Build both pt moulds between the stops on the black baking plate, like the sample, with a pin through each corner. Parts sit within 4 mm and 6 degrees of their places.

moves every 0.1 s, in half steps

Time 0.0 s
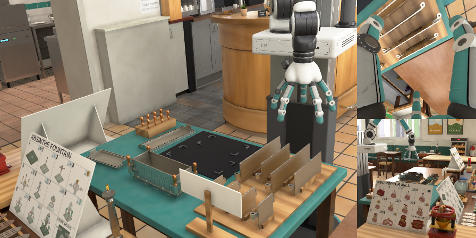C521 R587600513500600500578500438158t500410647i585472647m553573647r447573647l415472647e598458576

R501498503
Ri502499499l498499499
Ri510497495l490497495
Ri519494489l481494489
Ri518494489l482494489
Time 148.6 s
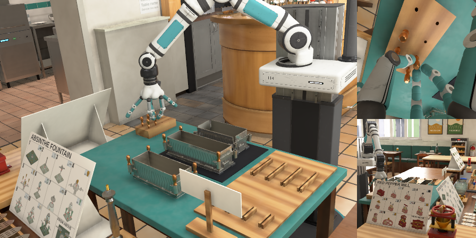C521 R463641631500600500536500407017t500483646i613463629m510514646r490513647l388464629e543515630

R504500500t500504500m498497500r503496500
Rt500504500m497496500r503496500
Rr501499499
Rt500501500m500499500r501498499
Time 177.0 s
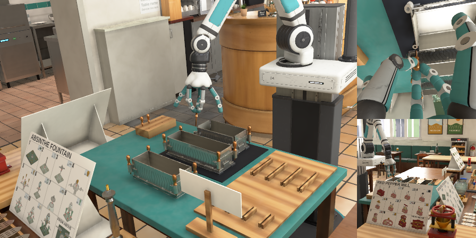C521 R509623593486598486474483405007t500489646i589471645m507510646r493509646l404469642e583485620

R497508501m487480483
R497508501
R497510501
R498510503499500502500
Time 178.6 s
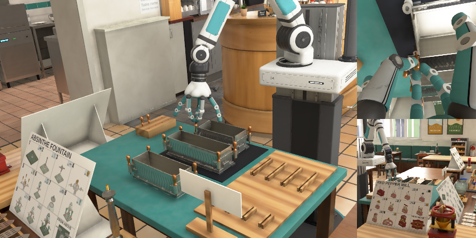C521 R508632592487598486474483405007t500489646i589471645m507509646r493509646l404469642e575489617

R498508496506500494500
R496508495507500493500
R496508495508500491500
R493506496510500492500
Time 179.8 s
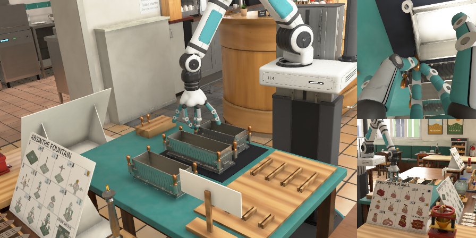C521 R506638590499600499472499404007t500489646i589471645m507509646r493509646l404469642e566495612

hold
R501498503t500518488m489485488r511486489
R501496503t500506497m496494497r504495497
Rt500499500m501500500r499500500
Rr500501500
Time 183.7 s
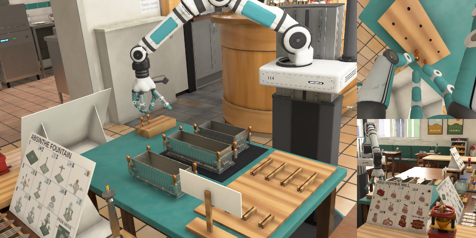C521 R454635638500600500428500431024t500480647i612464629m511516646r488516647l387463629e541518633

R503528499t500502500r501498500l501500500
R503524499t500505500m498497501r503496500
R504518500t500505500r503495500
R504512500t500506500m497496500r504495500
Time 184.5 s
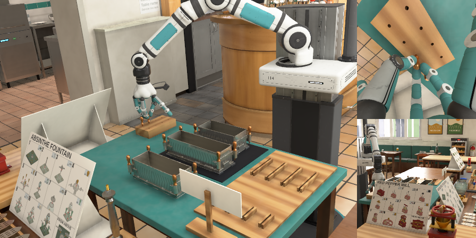C521 R454641638500600500428500431010t500487648i612464629m508510648r492510648l392465633e539521633

Rt500517489i495501504m491488490r510487490l498500499
R502496501t500522486i494502505m490486488r512485488l502501502
R502484501t500520487i494502505l505502504
R503468499i494502505r511485488l507502505
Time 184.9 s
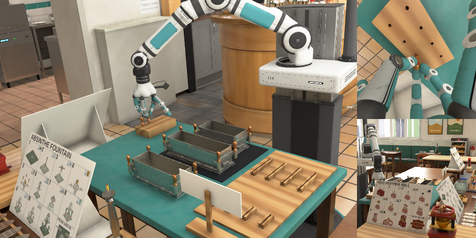C521 R454639638500600500428500431007t500489646i607465634m507510646r493509647l394466636e539521633

R507434497t500520487i494502505m490485489l506502505
R514404490i494502504r511484488l506502504
R535396470499506502500t500522485i494502504m489484488r512483487l506502504
R561410448500510500500t500523484i494502504m488483487r513482486l504501503
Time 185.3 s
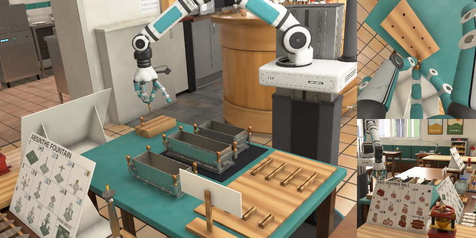C521 R459620633499600500426499433007t500489646i599468639m507510646r494509647l402468641e547510631

R580444428500514500500t500525482i493502504m487482485r513481484l504501502
R591476415500516500500t500526481i493502504m486480484r514480483l502501501
R594492413499516497500i494502503l501500500
R596498414499516497500i495502503l502501501
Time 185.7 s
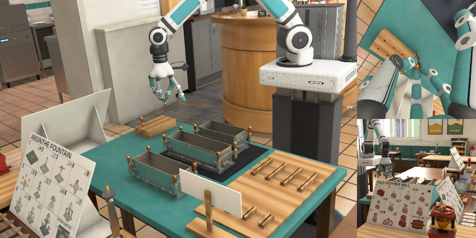C521 R479615615499600500418500442007t500489646i592470644m507510646r494509647l404469642e562496624

R596500414498516499500
R596498414498516499500l504501502
R596498414498516499500
R594498413500516500500
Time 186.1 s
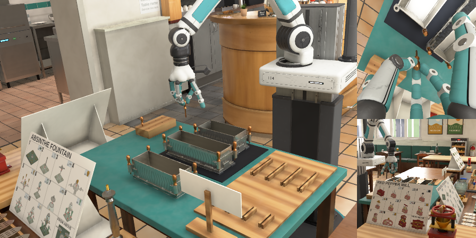C521 R500615595499600500412499453007t500489646i589471645m507510646r494509647l408470644e575489618

R594498413498516499500m487480484l502501501
R594498413499516497500
R593498414499516497500
R593498414498516499500l502501501
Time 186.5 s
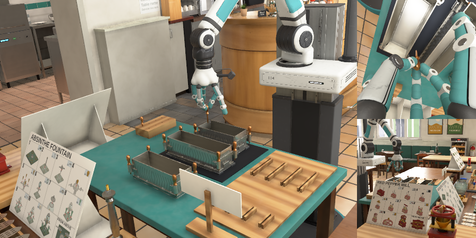C521 R521615575499600501407500464007t500489646i589471645m507510646r494509647l409471645e586485614

R593500414498516499500
R591502418498514499500
R576512432498512499500
R553524448498510499500
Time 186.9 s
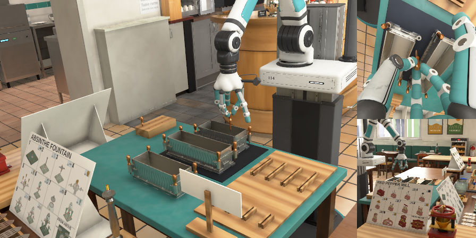C521 R539617559499600501403499475007t500489646i589471645m507510646r494509647l411471645e593484610

R529532473
R510530492
R502518501
hold
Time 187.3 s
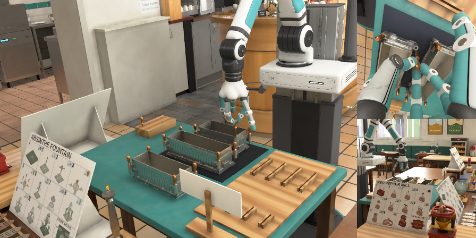C521 R542622556500600501403500476007t500489646i589471645m507510646r494509647l411471645e591485605

hold
hold
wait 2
R498500503
R497500505
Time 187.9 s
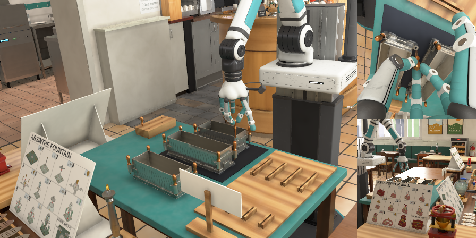C521 R541623556500600500403500476007t500489646i589471645m507510646r494509647l411471645e591486605

hold
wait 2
R501500503
R501506503
R500508504
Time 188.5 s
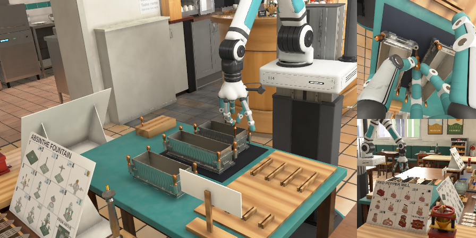C521 R541623556500600500403500476007t500489646i589471645m507510646r494509647l411471645e590486605

R500508504
R500510504
R500510504
R498508503
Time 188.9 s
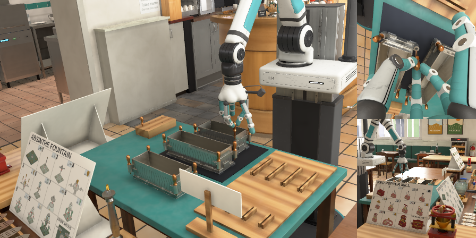C521 R541626557500600500403500476007t500489646i589471645m507510646r494509647l411471645e589487604

R501508503
R501510503
R501510503
R498508503
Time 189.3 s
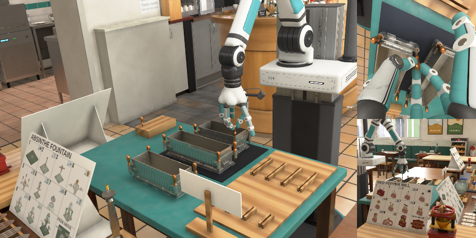C521 R541628557500600500403500476007t500489646i589471645m507510646r494509647l411471645e588487603

R498508503
R498510503
R498510503
R499508502
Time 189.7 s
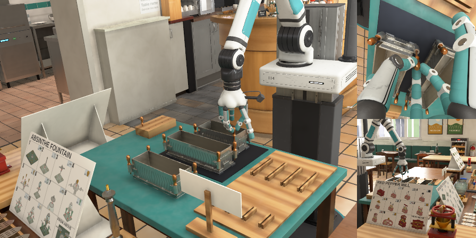C521 R540631557500600500403500476007t500489646i589471645m507510646r494509647l411471645e586488601

R501508503
R501510503
R501510503
R502510504
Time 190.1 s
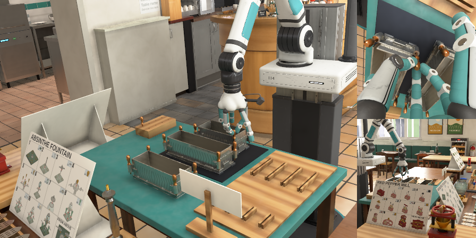C521 R540633557500600500403500476007t500489646i589471645m507510646r494509647l411471645e585489600

R502508504
R501508503
R501510503
R501510503
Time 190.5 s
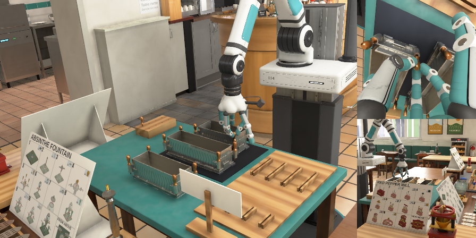C521 R540636557500600500403500476007t500489646i589471645m507510646r494509647l411471645e583490599

R502510504
R502508504
R501506503
hold
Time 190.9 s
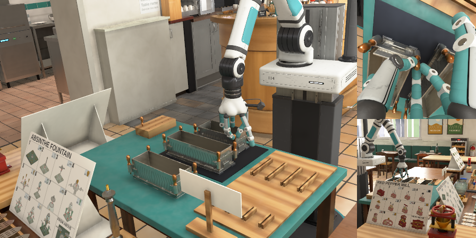C521 R541638558500600500403500476007t500489646i589471645m507510646r494509647l411471645e582491598

R501500503
hold
hold
R501498503t500515490m493488492r508489492
Rt500501499m499499499r501499499
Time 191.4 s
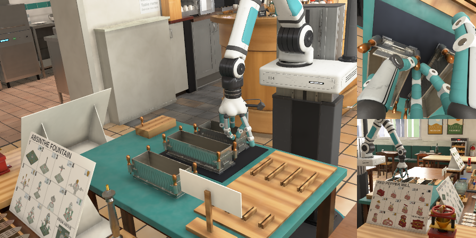C521 R541638558500600500403500476007t500489646i589471645m507510646r494509647l411471645e582491598

Rt500499500m500501500r500501500
Rm500501500
R501498503t500500499r500500499
Rt500500499m500500499r499500499
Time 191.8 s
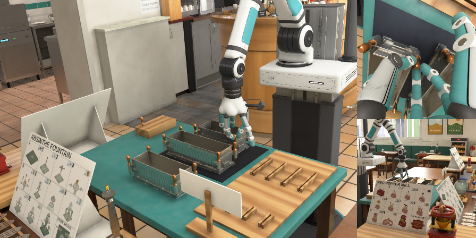C521 R541638558500600500403500476011t500486647i589471645m508511647r492510647l411471645e582491598

Rt500496499m503503499r497503499
Rt500495500i511496493m503504500r496505500l489496493
Ri513496492m503504500r497504500l483494489
Ri513496492m501501501r499502501l482494488
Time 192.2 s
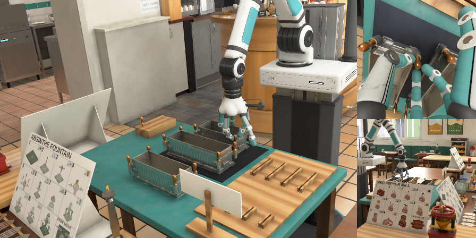C521 R541638558500600500403500476021t500482646i599468640m511515646r489514646l399467638e582491598

Rt500500501i512496491l487496490
R499492502t500499500i510497492m501501500r499502500l492497494
R499478502i508497493
R498462503i505498496l497499498
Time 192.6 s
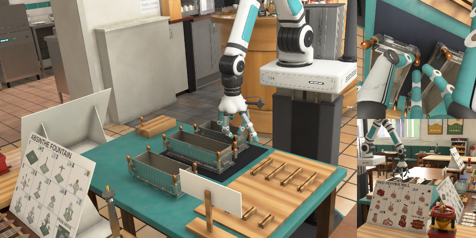C521 R541635558500600500403500476023t500481647i610464631m512516646r488516646l388463630e584490599

R491442511500502500500t500499500
R472438525500504500500i502499499
R442462548498508499500
R415486568500510500500l499500499
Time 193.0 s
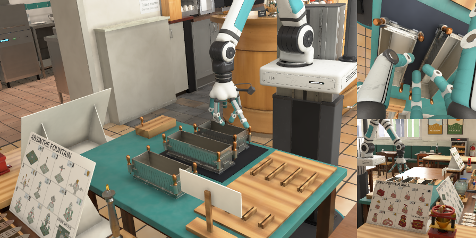C521 R531625565500600499402500480024t500480647i612463630m512516646r488516646l388464630e587487606

R402498578500512500500
R397500582500512500500
R398502585502512501500l498499498
R399504583502512501500
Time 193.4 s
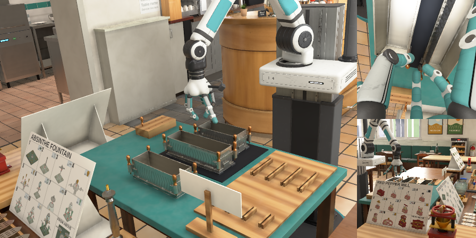C521 R509625583500600499401500489024t500480647i611464631m512516646r488516646l388464630e576490611

R399508583502512501500
R397510582502512501500l499500499
R397512582501514503500
R399514583501514503500
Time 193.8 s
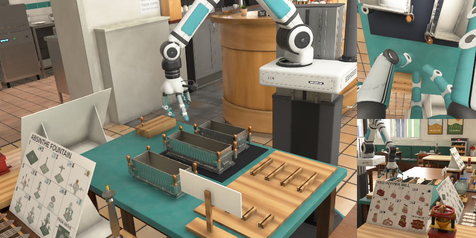C521 R486627601500600499400500499024t500480647i611464631m512516646r488516646l388464630e563497617

R400514581502512501500
R400512581502512501500
R400510581501512503500
R401508580501512503500l498499498
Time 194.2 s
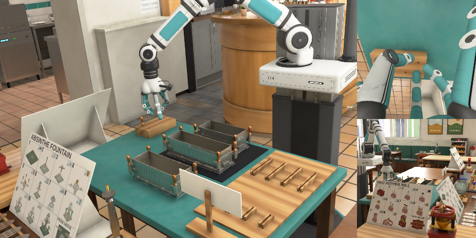C521 R463630619500600499400500508024t500480647i611464631m512516646r488516646l389464631e549508624

R406506576502512501500
R422504565502510501500
R451500540501506503500
R478498520
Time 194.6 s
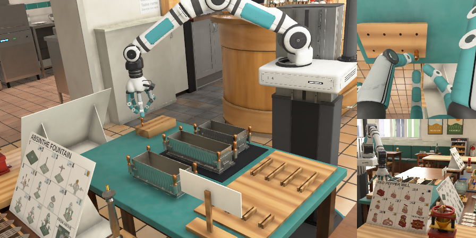C521 R448631631500600500401501515024t500480647i611464631m512516646r488516646l387463629e539521630

R494496506
hold
R503498499
hold
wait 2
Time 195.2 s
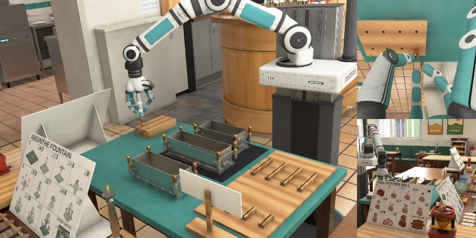C521 R447631632500600500401500514024t500480647i611464631m512516646r488516646l387463629e538522630

R506496499
R507496497
hold
hold
hold
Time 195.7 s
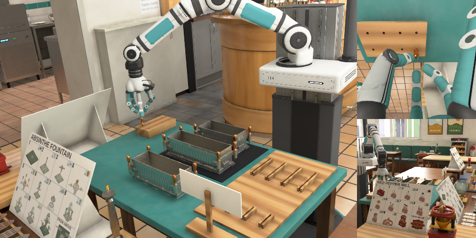C521 R448631631500600500401500514024t500480647i611464631m512516646r488516646l387463629e539521630

R503512502
R503524502500502500500
R503530502
R502528501t500502500m499499500r501499500
